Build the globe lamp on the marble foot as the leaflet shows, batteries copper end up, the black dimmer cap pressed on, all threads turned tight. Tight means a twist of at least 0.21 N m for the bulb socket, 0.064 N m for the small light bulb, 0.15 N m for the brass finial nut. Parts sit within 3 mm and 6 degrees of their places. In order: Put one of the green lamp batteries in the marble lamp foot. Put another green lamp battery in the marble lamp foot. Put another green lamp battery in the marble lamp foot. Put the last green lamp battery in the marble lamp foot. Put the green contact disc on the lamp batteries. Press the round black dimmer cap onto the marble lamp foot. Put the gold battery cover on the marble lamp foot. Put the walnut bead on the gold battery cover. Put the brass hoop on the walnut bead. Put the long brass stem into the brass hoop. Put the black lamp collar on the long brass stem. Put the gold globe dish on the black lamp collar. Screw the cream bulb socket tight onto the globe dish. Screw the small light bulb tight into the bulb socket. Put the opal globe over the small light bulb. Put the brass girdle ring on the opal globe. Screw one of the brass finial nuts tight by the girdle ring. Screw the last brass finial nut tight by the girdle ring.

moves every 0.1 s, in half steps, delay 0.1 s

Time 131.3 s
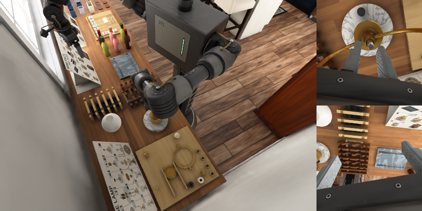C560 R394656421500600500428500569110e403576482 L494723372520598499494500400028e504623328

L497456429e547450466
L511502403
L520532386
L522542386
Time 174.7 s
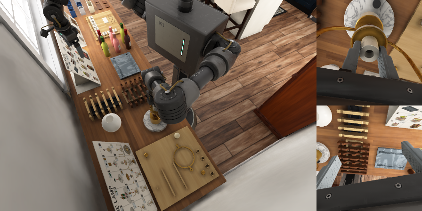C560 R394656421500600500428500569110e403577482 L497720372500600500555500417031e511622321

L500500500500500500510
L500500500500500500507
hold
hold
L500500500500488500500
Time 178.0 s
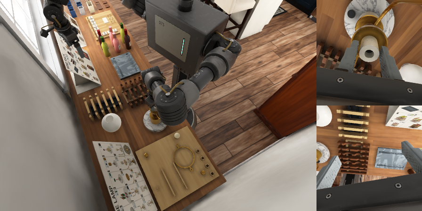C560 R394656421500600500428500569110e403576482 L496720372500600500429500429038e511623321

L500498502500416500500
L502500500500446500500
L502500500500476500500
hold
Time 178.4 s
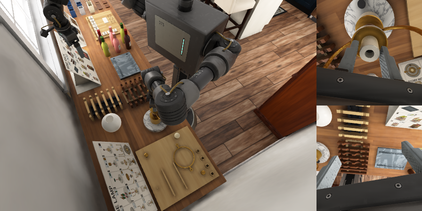C560 R394656422500600500428500569110e403576482 L497720372500600500491500400038e511623321

hold
L500500500500500500462
hold
L500500500
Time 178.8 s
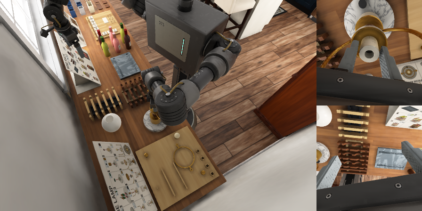C560 R394656421500600500428500569110e403576482 L497720372500600500494500400036e512624321

hold
L500500500500512500500
L500500500500534500500
L500500500500562500500
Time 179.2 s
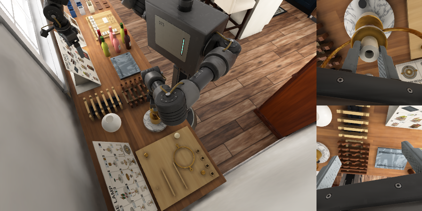C560 R394656421500600500428500569110e403576482 L497720372500600500492500400031e512624321

L500500500500590500500
L500500500500610500500e497496505
L500500500500616500500
L500500500500618500500
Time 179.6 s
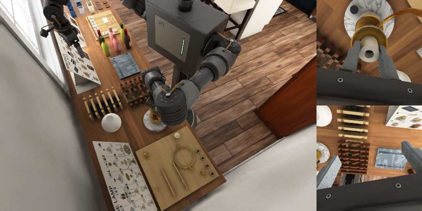C560 R394656421500600500428500569110e403577482 L497720372500600500440500420031e511624321

L500500500500618500500
L500500500500618500500e497496505
L500500500500618500500
L500500500500618500500
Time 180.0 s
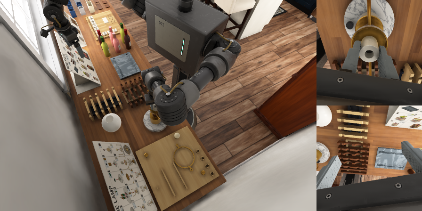C560 R394656421500600500428500569110e403577482 L497720372500600500401500487031e511623321

L500500500500618500500
L500500500500616500500e497496505
L500500500500618500500
L500500500500616500500
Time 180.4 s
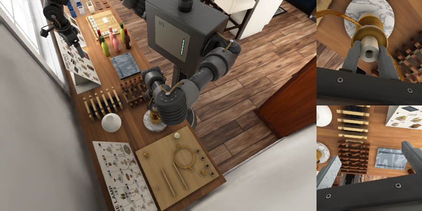C560 R394656421500600500428500569110e403577482 L497720372500600500423500563031e511623321

L500500500500616500500
L500500500500616500500e497496505
L498500500500618500500
L498500500500618500500
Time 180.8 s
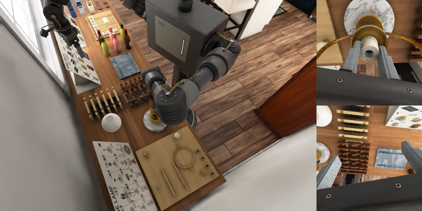C560 R394656421500600500428500569110e403577482 L497720372500600500492500600031e511623321

L498500500500618500500
L498500500500618500500e496498507
L498500500500616500500
L500500500500618500500
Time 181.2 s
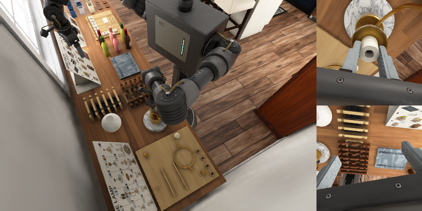C560 R394656421500600500428500569110e403577482 L497720372500600500566500575031e511622321

L500500500500618500500
L500500500500616500500e496494507
L500500500500616500500
L500500500500616500500
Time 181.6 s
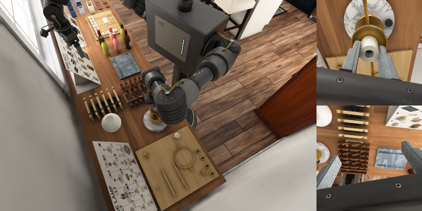C560 R394656421500600500428500569110e403577482 L497720372500600500600500504031e511622321

L500500500500618500500
L500500500500604500500
L500500500500584500500
L500500500500556500500
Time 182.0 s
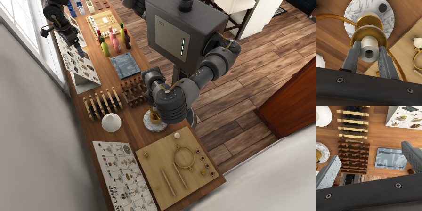C560 R394656421500600500428500569110e403577482 L497720372500600500574500433031e511622321

hold
L500500500500508500500
hold
hold
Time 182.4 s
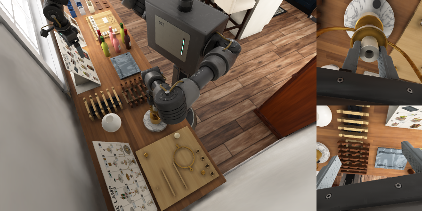C560 R394656422500600500428500569110e403577482 L497720372500600500555500417031e511622321

L500500500500500500510
L500500500500500500507
hold
hold
L500500500500496500500
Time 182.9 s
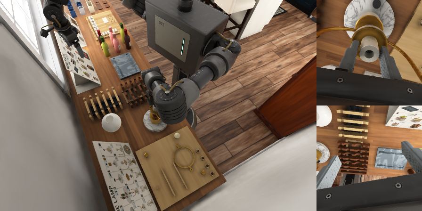C560 R394656421500600500428500569110e403577482 L497720372500600500555500417038e511622321

L500500500500478500500e496494507
L500500502500454500500
L500498500500422500500
L500498500500398500500
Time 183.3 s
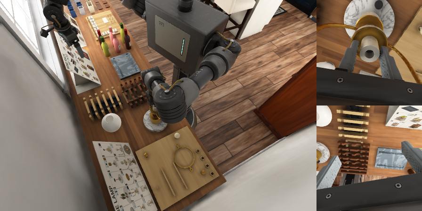C560 R394656421500600500428500569110e403577482 L496720372500600500567500426038e511621322

L502500500500386500500
L502502500500384500500e499500502
L500500500500384500500
L500498500498382500500
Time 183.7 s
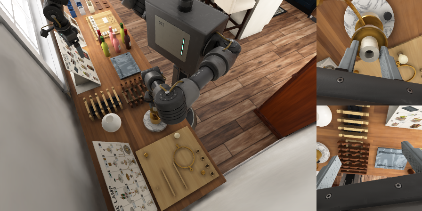C560 R394656421500600500428500569110e403577482 L497720372500600500599500490038e511622321

L500500502500384500500
L500500502500382500500
L500500500500382500500e500498500
L500500498498382500500
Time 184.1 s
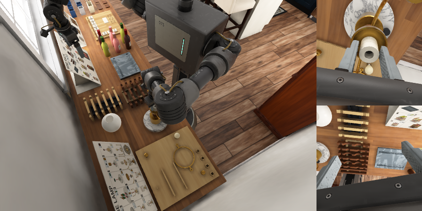C560 R394656422500600500428500569110e403577482 L497720373500600500576500565038e511623321

L500500500498384500500
L500500502500384500500
L502500500500382502500e502500500
L501500498500382500500
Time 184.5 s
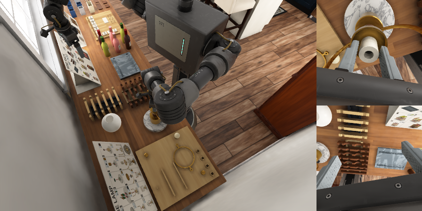C560 R394656421500600500428500569110e403577482 L496720372500600500516500599038e511623321

L500498498500384500500
L500500500500384500500
L500500502498382500500
L500500502498384500500e496496501
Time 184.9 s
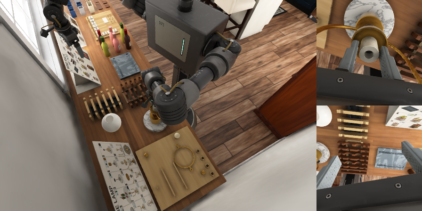C560 R394656421500600500428500569110e403577482 L497720372500600500432500573038e511623321

L500500500500384500500
L500500500500382500500
L500500500500382500500
L500500500500384500500e500498500
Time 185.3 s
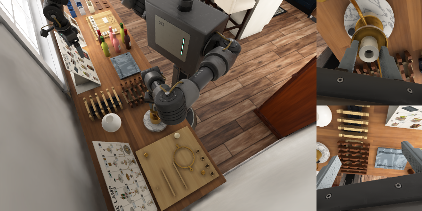C560 R394656422500600500428500569110e403576482 L497720372500600500400500501038e511623321

L502500500500382500500
L500500500500382500500
L500498500500382500500
L500500500500388500500
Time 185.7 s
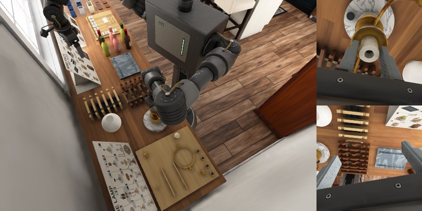C560 R394656421500600500428500569110e403577482 L497720372500600500430500429038e511624321

L502500500500406500500e499496502
L502500500500430500500
L500500500500460500500
hold
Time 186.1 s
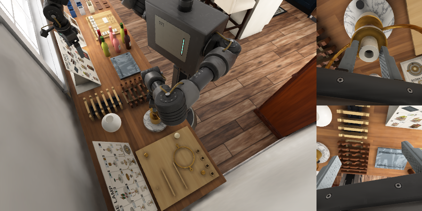C560 R394656421500600500428500569110e403576482 L497720372500600500488500401038e511623321

hold
L500498500500500500462
hold
hold
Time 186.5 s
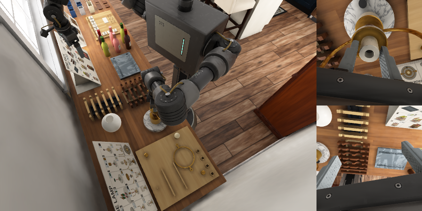C560 R394656421500600500428500569110e403577482 L496720372500600500495500400038e511624321

hold
L502500500500504500500
L502500500500522500500
L502500500500548500500
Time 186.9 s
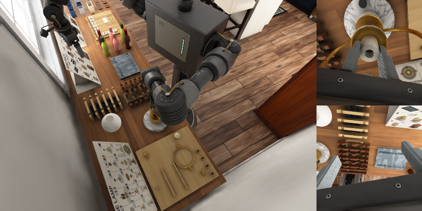C560 R394656421500600500428500569110e403577482 L496720372500600500494500400031e511624321

L502500500500578500500
L502500500500602500500
L502500500500612500500
L502500500500616500500e497496505
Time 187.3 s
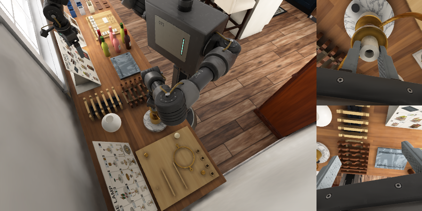C560 R394656422500600500428500569110e403577482 L496720372500600500449500414031e511624321

L500500500500616500500
L500500500500618500500
L500500498500618500500
L500500498500618500500e499494502
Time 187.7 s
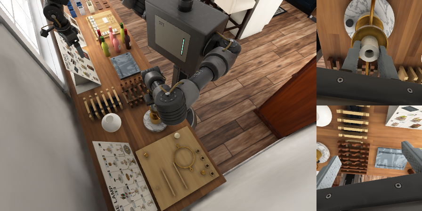C560 R394656422500600500428500569110e403577482 L497720372500600500403500477031e511624321

L500500498500616500500
L500500498500616500500
L500500498500618500500
L498500499500618500500e499496502
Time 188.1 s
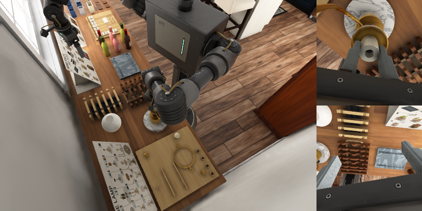C560 R394656422500600500428500569110e403576482 L497720372500600500416500554031e511623321

L498500499500618500500
L498500499500616500500
L498500500500616500500
L498500500500616500500e497496505
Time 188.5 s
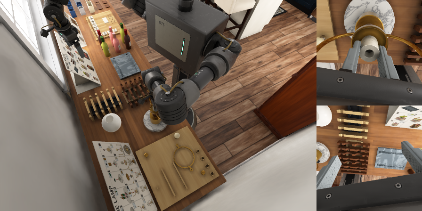C560 R394656422500600500428500569110e403577482 L497720372500600500482500598031e511623321

L498500500500618500500
L498500500500618500500
L498500500500616500500
L498500500500616500500e496496507
